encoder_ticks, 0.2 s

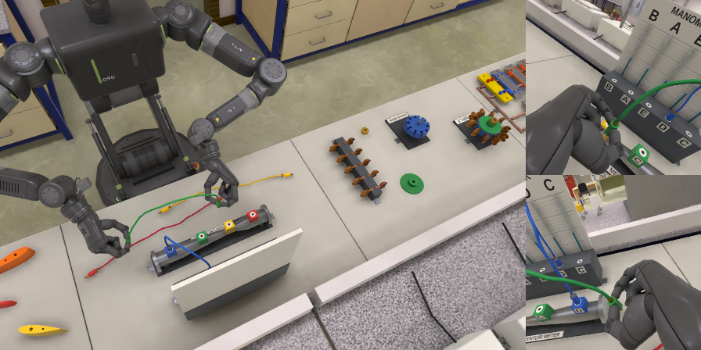R joints 78 61 -80 113 -146 39 -64, 585 -174 125, 31 70 -64, 91 -41 0, 2, tips 14 34 106, 19 58 108, 6 45 62, -10 43 55, -22 42 50. L joints 77 38 -84 114 7 -74 153, 604 75 132, 62 -60 -51, -69 -72 1, 2, tips 18 -35 106, 18 -59 107, 6 -45 62, -10 -43 55, -22 -42 51. Torso joints 185. Base. Camera 1047 -113 1120, -41 31 -86, 50 86 7
2940,2745,1132,3338,384,2489,1323,2,14,34,106,19,58,108,6,45,62,-10,43,55,-22,42,50,2927,2480,1095,3346,2122,1203,3792,2,18,-35,106,18,-59,107,6,-45,62,-10,-43,55,-22,-42,51,185,0,0,2048

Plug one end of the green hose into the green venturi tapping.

2950,2732,1124,3291,408,2463,1295,0,15,41,102,20,49,104,6,45,63,-10,42,55,-22,42,50,2935,2400,1094,3275,2121,1193,3787,0,19,-42,103,19,-53,105,6,-45,62,-10,-44,55,-22,-42,51,186,0,0,2048
